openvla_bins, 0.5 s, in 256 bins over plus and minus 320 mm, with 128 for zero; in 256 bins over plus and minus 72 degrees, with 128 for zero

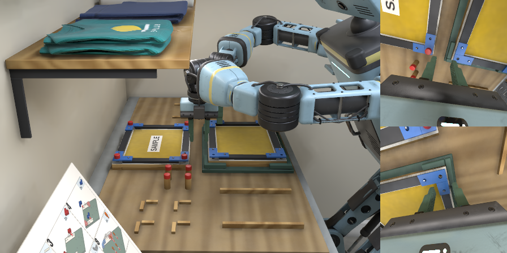R 107 -30 1565, 0 92 39, 3 -39 92, 40. L 27 33 1304, 0 92 40, 100 1 -2, 34. Base. Camera 655, -1 -92 -39

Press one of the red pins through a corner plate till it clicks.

128 113 122 128 128 128 92 116 143 108 127 128 128 78 128 128 128
